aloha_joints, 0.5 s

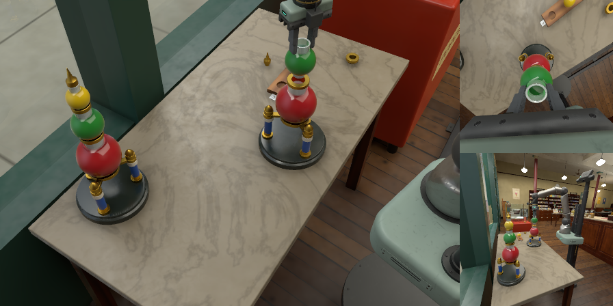R joints -12 9 -2 99 0 72 25, 485 78 358, 0 0 -100, -27 -96 0, 38. Torso joints 438. Base. Camera -106 814 1085, 49 -41 -77, -67 -74 -3
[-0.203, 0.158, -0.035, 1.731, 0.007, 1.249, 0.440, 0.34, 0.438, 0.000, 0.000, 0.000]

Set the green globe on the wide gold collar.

[-0.203, 0.163, -0.034, 1.743, 0.008, 1.233, 0.439, 0.25, 0.438, 0.000, 0.000, 0.000]
